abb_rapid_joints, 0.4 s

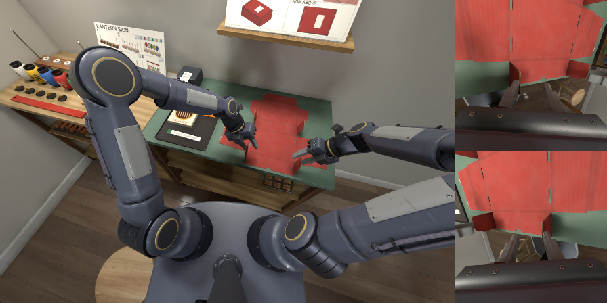R joints 28 14 3 119 14 46 -24, 362 -259 95, 10 48 -87, -18 -85 -49, 43. L joints -13 41 15 105 2 37 12, 402 -58 95, -10 -49 -87, -18 -85 50, 43. Torso joints 495. Base. Head 5 60. Camera 37 6 672, 50 4 -87, 9 -100 0
T_ROB_R: MoveAbsJ [28.3,13.7,3.0,119.2,13.8,46.3,-24.0], vmax, fine, tool0;
T_ROB_R: g_MoveTo 43.4;
T_ROB_L: MoveAbsJ [-12.8,40.5,14.8,104.6,2.2,37.1,11.9], vmax, fine, tool0;
T_ROB_L: g_MoveTo 43.4;
Set_torso [494.8];
Set_base [0.0,0.0,0.0];
Set_head [4.9,59.9];

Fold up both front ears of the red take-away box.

T_ROB_R: MoveAbsJ [28.6,20.4,6.4,122.0,21.7,39.0,-29.1], vmax, fine, tool0;
T_ROB_R: g_MoveTo 44.1;
T_ROB_L: MoveAbsJ [-12.6,47.8,18.0,104.4,5.2,29.1,10.1], vmax, fine, tool0;
T_ROB_L: g_MoveTo 43.9;
Set_base [0.1,0.0,0.0];
